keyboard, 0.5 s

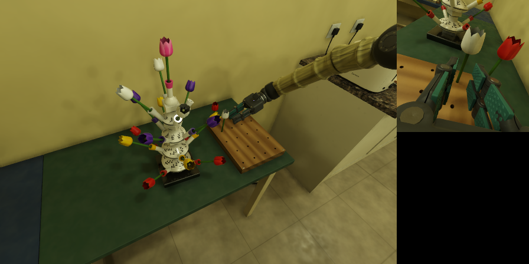R 190 626 704, -82 39 -42, -45 0 89, 26. Base. Camera 706, 2 72 69, 100 -3 0

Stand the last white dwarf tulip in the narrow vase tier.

> a22 f11 s12
